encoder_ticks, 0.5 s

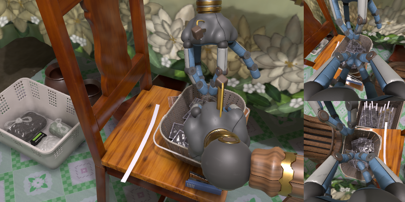R joints 4 8 -9 87 27 -106 50, 530 -91 644, -23 40 -88, 71 -54 -44, 22, tips 0 -14 180, 14 1 180, 0 27 179, -140 0 160. L joints 19 -17 -14 96 55 -69 46, 490 7 635, 32 -79 -53, -52 -61 60, 5, tips 0 12 178, 11 -1 179, 0 -13 179, -11 -1 179. Torso joints 360. Camera 339 608 1263, 33 -65 -68, -90 -44 -1
2096,2136,1941,3043,2360,844,2613,22,0,-14,180,14,1,180,0,27,179,-140,0,160,2260,1860,1884,3143,2678,1258,2566,5,0,12,178,11,-1,179,0,-13,179,-11,-1,179,360

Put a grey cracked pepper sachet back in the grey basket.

2096,2136,1941,3043,2359,844,2614,20,0,-12,179,12,0,178,0,27,179,-140,0,161,2260,1859,1884,3143,2678,1257,2566,26,0,23,178,20,-1,180,0,-23,180,-20,-1,180,360
